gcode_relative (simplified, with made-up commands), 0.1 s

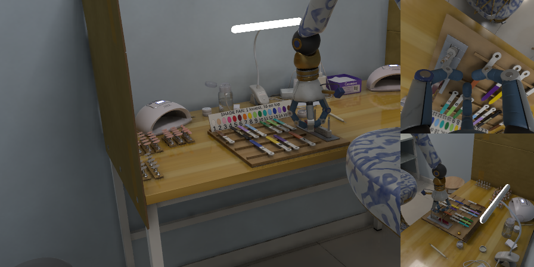R 447 98 44, 2 -6 -100, -9 99 -6, 19, tips 0 -18 132, 15 9 133, -15 9 133. Base. Camera -647 690 477, 92 -22 -33, -26 -96 -8

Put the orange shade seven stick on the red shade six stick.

G91 G1 X-5.0 Y8.3 Z-4.4 A0.6 B0.5 C0.0 S19.9
